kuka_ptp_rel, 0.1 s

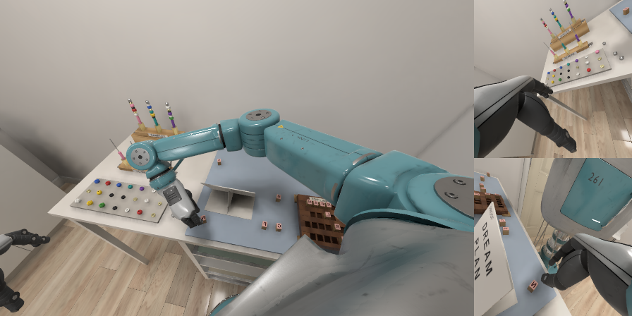R joints 83 11 -93 77 113 -104 -96, 371 -78 95, -6 -27 -96, -98 18 1, 11, tips 15 28 124, 16 66 126, 7 43 74. L joints -37 122 25 135 48 -42 80, 428 256 160, 0 1 -100, -98 20 0, 96, tips 15 12 123, 21 -106 124, 4 -106 125. Torso joints 334. Base. Head -35 45. Camera 126 -46 552, 58 -41 -71, -57 -82 0

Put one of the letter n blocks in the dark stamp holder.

R: PTP_REL {A1 -0.43, A2 -1.20, A3 -0.28, A4 -2.26, A5 -0.52, A6 -0.37, A7 -1.04}
R: GRIP(11.0)
L: PTP_REL {A1 0.03, A2 -0.02, A3 -0.03, A4 -0.03, A5 0.03, A6 0.04, A7 -0.06}
